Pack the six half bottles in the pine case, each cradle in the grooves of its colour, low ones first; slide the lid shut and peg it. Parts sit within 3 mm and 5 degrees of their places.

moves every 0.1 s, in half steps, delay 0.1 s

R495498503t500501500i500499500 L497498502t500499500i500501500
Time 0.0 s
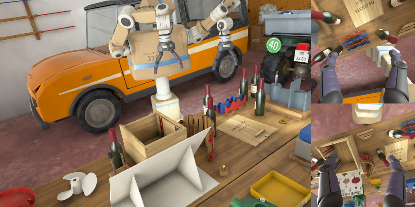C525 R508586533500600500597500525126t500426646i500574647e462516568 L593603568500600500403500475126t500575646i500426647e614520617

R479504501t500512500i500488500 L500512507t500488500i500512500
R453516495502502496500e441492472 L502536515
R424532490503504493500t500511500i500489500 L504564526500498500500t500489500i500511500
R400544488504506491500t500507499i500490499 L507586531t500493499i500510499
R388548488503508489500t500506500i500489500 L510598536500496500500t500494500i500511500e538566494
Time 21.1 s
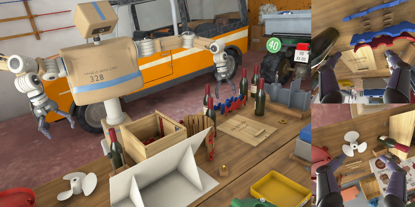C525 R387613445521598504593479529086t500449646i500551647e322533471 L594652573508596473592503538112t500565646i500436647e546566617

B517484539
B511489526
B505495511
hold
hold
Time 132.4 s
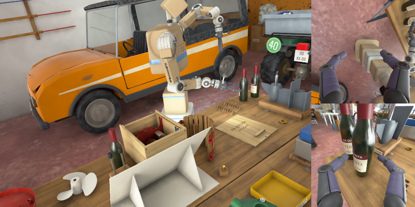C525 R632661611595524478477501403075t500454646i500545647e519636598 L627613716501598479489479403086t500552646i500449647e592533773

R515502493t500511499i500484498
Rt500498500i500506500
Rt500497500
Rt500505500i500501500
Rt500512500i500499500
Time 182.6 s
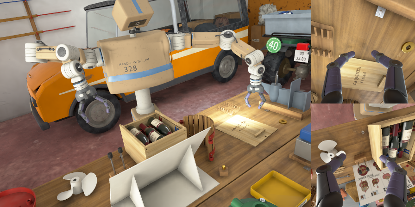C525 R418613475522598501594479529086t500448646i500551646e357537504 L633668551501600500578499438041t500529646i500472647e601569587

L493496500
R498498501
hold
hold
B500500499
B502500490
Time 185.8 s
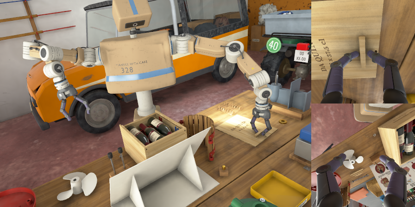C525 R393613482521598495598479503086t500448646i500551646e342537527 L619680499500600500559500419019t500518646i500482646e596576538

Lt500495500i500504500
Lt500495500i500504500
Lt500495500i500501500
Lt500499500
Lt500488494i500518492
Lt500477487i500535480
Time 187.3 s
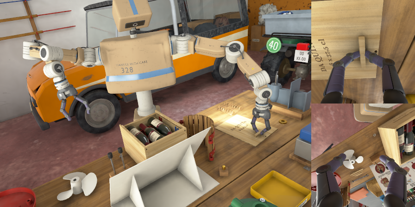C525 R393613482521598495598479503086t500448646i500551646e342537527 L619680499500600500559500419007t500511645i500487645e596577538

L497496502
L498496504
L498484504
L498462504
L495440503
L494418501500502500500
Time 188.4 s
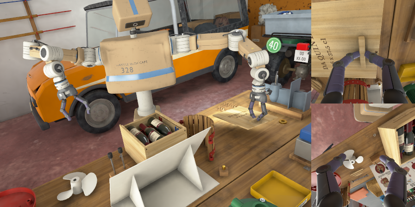C525 R393613482521598495598479503086t500448646i500551646e342537527 L610653495496599490540492409007t500510644i500487646e604563552

L409436477484560508500
L405442482484562505500
L398442486486564504500
L399446491489562502500e491474477
L395448495490564499500
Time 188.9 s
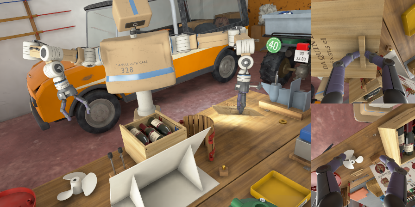C525 R393613482521598495598479503086t500448646i500551646e342537527 L585637489483596479485477404007t500510644i500487646e605560556

L393452501492564495500
L391454505494562494500
L390458510495562491500
L389460517496562489500
L385462522497562488500e447446431
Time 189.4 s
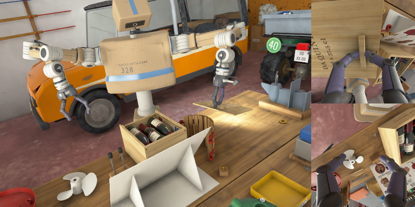C525 R393613482521598495598479503086t500448646i500551646e342537527 L556625489477596484432473432007t500510644i500487646e600552545

L388468527498560485500t500472483i500544468e435436430
L388472532499562482500e421438426
L391476535499562482500e410446428
L397480538499560482500
L397486543499560479500
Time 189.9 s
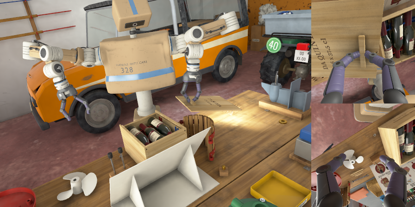C525 R392613482521598495598479503086t500448646i500551646e342537527 L527617496486599492403485482007t500510644i500487646e582537527

L403492544499560479500
L408498546498560480500e373466464
L416506546498558480500e368460481
L424514545499556482500e374470492
L438520537499548487500
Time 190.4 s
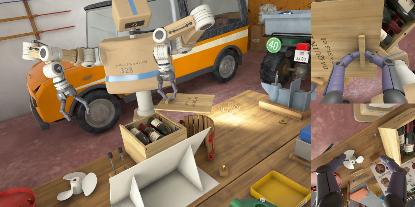C525 R392613482521598495598479503086t500448646i500551646e342537527 L501617507503600494408505538007t500510644i500487646e548525515

L458524527499536491500
L478518518500522496500
L493506509499510498500
hold
hold
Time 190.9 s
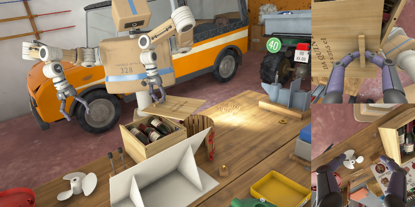C525 R392613482521598495598479503086t500448646i500551646e342537527 L490622513509599492424512564007t500510644i500487646e531525513

hold
L501498502
hold
B496496497
B490490492
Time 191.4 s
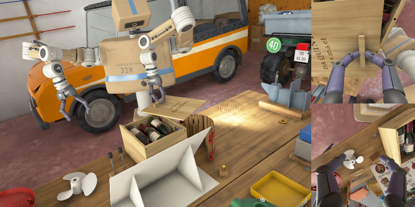C525 R392613482521598495598479502086t500448646i500551646e342537527 L490622513509599492424512564007t500510644i500487646e531525513

B484483486
L495494508 B478478481
B471472476
B466467473
B463464470
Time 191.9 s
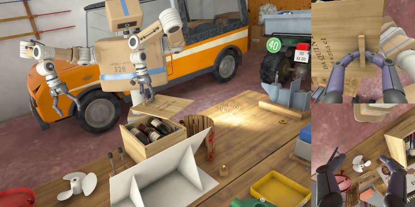C525 R374613499521598494598479496086t500448646i500551646e329537544 L474622523508599492428512569007t500510644i500487646e516525519

B462463468
B461462467
B462463468
B463464470
B467468473
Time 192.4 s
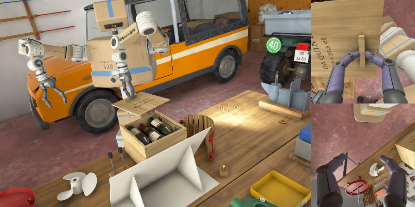C525 R344613532520598491596479484086t500448646i500551646e306537581 L446622543507599491437512577007t500510644i500487646e488525534

B472472476
B477476480
Lt500473484i500544467 B483482486
B490490492
hold
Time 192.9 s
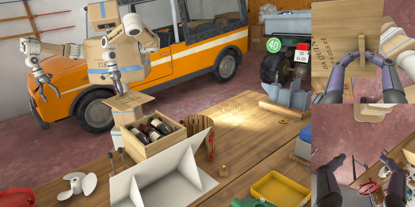C525 R328613554519598489595479477086t500448646i500551646e292537608 L430622558507599490443512581007t500510645i500487646e471526546

hold
hold
hold
L498494508497500499500
hold
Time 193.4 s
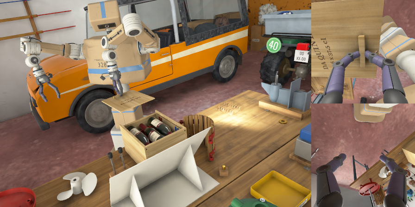C525 R328613554519598490595479477086t500448646i500551646e291537610 L430622558506599490443512581007t500510645i500487646e469525547

hold
L504498500
hold
hold
L504516507503504498500
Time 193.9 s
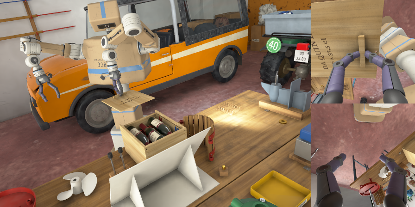C525 R328613554519598490595479477086t500448646i500551646e291537610 L430622558506599490443512581007t500510645i500487646e469525547

L506534510508506498500
L509542511510506497500
L508542509508506498500
L506538506504504500500
L502530503
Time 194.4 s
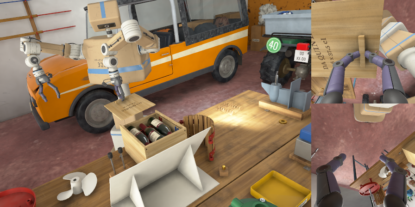C525 R328613554519598490595479477086t500448646i500551646e291537610 L431632560508600497447507585007t500510645i500487646e467532544

L502526503500500500500
L504524502
L503516501
L501510502
L499504498
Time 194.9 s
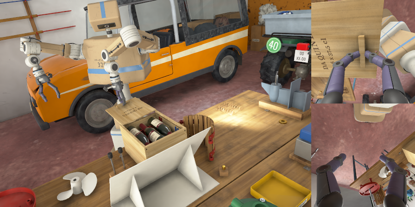C525 R328613554519598490595479477086t500448646i500551646e291537610 L431639560508600498448506585007t500510645i500487646e465539542

L496500498
L493498497498502501500
L495500499498502504500
L500502500498500508500
L507502500499500510500
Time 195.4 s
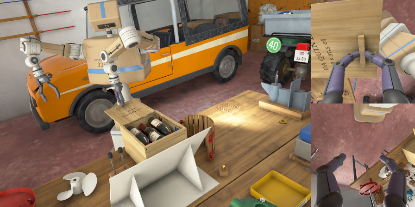C525 R328613554519598490595479477086t500448646i500551646e291537610 L429640559506600497448506585007t500510645i500487646e464540542

L511500503501500509500
L509496504503500505500
hold
hold
hold
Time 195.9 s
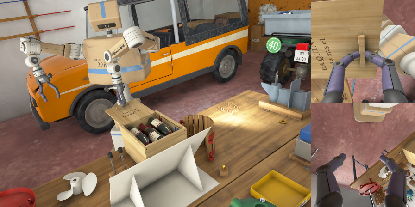C525 R328613554519598490595479477086t500448646i500551646e291537610 L430640559501600498448502585007t500510645i500487646e469540540

hold
L504498502t500473485i500544466
L507500503
hold
L505498501
hold
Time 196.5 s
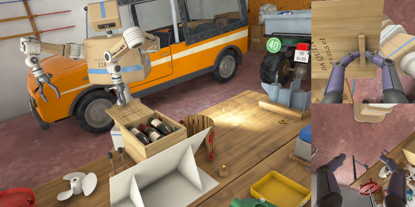C525 R328613554519598490595479477086t500448646i500551646e291537610 L431641559501600498448502585007t500511645i500487645e469541540

hold
L503496493502500499500
L506494487
L512496481
L516498476
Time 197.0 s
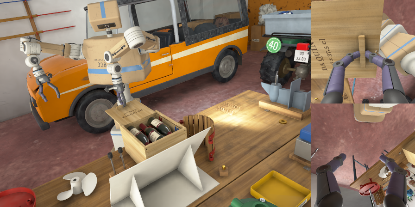C525 R328613554519598490595479477086t500448646i500551646e291537610 L431641558501600499448502585007t500511645i500487645e471541539

L520498474
L524496469
L529496459497500499500
L534498447
L541498436496498498500
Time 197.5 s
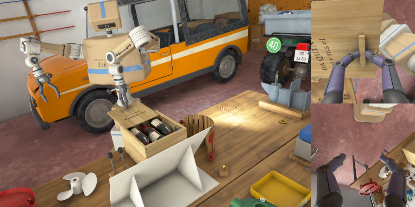C525 R328613554519598490595479477086t500448646i500551646e291537610 L437640549502600499448502585007t500511645i500487645e479541538

L547498427493500497500e543494498
L553498422e542494500
L556496418
L555496413497500499500
L555496416
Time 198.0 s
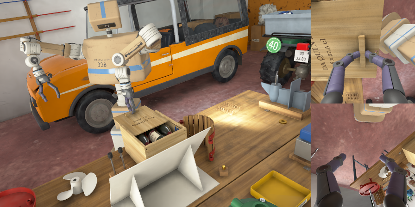C525 R328613554519598490595479477086t500448646i500551646e291537610 L450641529503600496448504585007t500511645i500487646e492540537

L546496428
L539498441
L532498455
L524496467
L515498479
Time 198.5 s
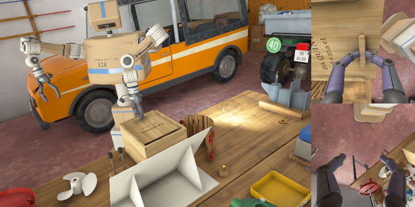C525 R328613554519598490595479477086t500448646i500551646e291537610 L461641510503600496448505585007t500511645i500487646e499541537

L509498488
L507496491
L506496494
L503498498
hold
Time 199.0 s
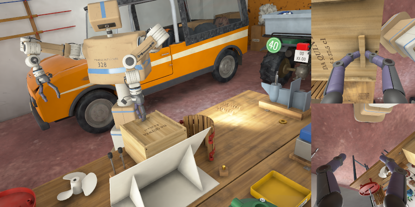C525 R328613554519598490595479477086t500448646i500551646e291537610 L464641505503600496448505585007t500511645i500487646e500542537

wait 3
Lt500485493i500526486
Lt500499500i500501500
Lt500502500i500498500
Lt500502500
hold
hold
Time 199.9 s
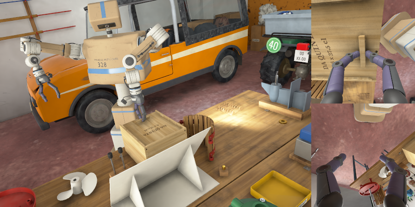C525 R328613554519598490595479477086t500448646i500551646e291537610 L464641505503600495448506585012t500513645i500485646e499542537

L503498501
L504498500
L503496498
L503496498
L504494500
L503486501
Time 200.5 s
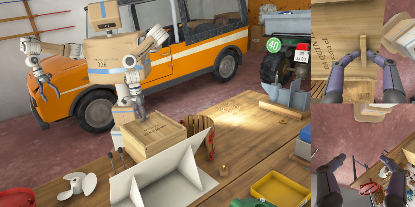C525 R328613554519598490595479477086t500448646i500551646e291537610 L464640505503600495448506585014t500516646i500485646e499542537

L502478503t500497498
L500470504t500496498
L500472504
Lt500502501
Li500499501
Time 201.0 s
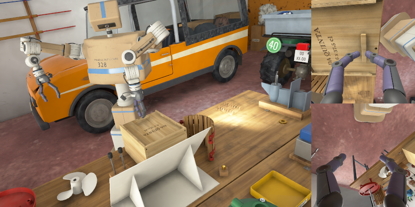C525 R328613554519598490595479477086t500448646i500551646e291537610 L464635505503600495448506585011t500513644i500485646e500539538

Lt500504502
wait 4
L499496503
hold
hold
hold
